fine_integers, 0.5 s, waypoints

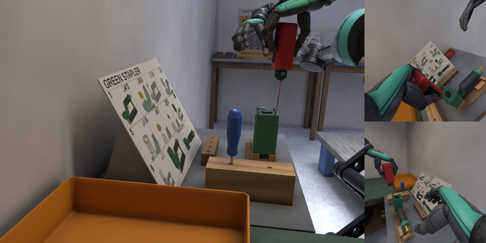R 420 -221 1095, 0 63 -78, 88 37 29, 74, tips 15 2 124, 21 91 126, 4 91 126, -13 92 121, -27 90 109. L 455 74 1118, 14 -6 -99, -86 49 -16, 33, tips 28 -18 124, 20 -69 124, 3 -62 123, -12 -61 121, -28 -66 110. Base. Camera 805 917 1186, -13 -95 -27, -99 13 2
42005,-22089,109522,-13721,-22928,-8105,7442,1474,188,12448,2095,9112,12592,368,9146,12575,-1281,9201,12144,-2702,9042,10870,45527,7383,111825,-15267,26324,-1948,3294,2818,-1777,12396,1976,-6921,12441,321,-6221,12277,-1204,-6101,12059,-2770,-6612,10955,0,0,0

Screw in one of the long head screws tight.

42150,-22089,109465,-13723,-22917,-8092,7404,1480,196,12450,2092,9130,12590,370,9131,12574,-1279,9212,12142,-2808,9313,10819,45658,7351,112126,-18586,23870,-1579,2049,1029,-6366,10520,2032,-5322,12041,465,-4891,11678,-1200,-6084,12053,-2761,-6599,10953,5,6,1
